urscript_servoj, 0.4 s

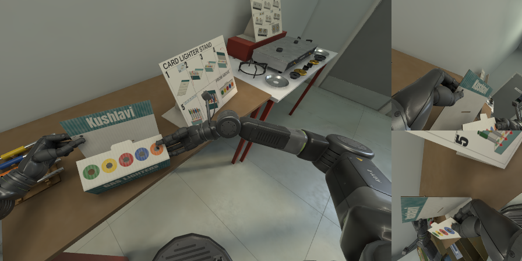R joints 66 46 -70 114 93 -38 111, 434 24 110, -24 97 1, 57 15 -81, 0, tips 15 43 124, 21 54 125, 4 53 125, -13 51 121, -28 50 109. L joints -2 44 11 115 115 -31 15, 467 249 136, 25 -97 -7, -95 -23 -19, 0, tips 21 -44 124, 27 -57 128, 4 -49 123, -10 -43 56, -22 -42 51. Torso joints 208. Base. Camera 136 -18 491, 64 -16 -75, -21 -98 3
servoj([1.1518, 0.7982, -1.2188, 1.9892, 1.6300, -0.6598, 1.9286]) # right
rq_move(255) # right
set_thumb([0.015, 0.043, 0.124]) # right
set_index([0.021, 0.054, 0.125]) # right
set_middle([0.004, 0.053, 0.125]) # right
set_ring([-0.013, 0.051, 0.121]) # right
set_little([-0.028, 0.050, 0.109]) # right
servoj([-0.0333, 0.7639, 0.1847, 2.0070, 2.0156, -0.5440, 0.2604]) # left
rq_move(255) # left
set_thumb([0.021, -0.044, 0.124]) # left
set_index([0.027, -0.057, 0.128]) # left
set_middle([0.004, -0.049, 0.123]) # left
set_ring([-0.010, -0.043, 0.056]) # left
set_little([-0.022, -0.042, 0.051]) # left
set_torso([0.208])
set_base([0.000, 0.000, 0.0000])

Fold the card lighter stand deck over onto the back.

servoj([1.2220, 0.6956, -1.2282, 1.7983, 1.8321, -0.8941, 2.0227]) # right
set_thumb([0.016, 0.077, 0.105]) # right
set_index([0.020, 0.032, 0.115]) # right
set_middle([0.005, 0.046, 0.122]) # right
set_ring([-0.012, 0.046, 0.118]) # right
set_little([-0.028, 0.048, 0.108]) # right
servoj([-0.0354, 0.7595, 0.1812, 2.0009, 2.0142, -0.5531, 0.2502]) # left
set_thumb([0.015, -0.080, 0.102]) # left
set_index([0.017, -0.030, 0.115]) # left
set_middle([0.005, -0.038, 0.116]) # left
set_ring([-0.011, -0.043, 0.056]) # left
set_little([-0.021, -0.042, 0.051]) # left
set_base([0.000, 0.000, -0.0003])
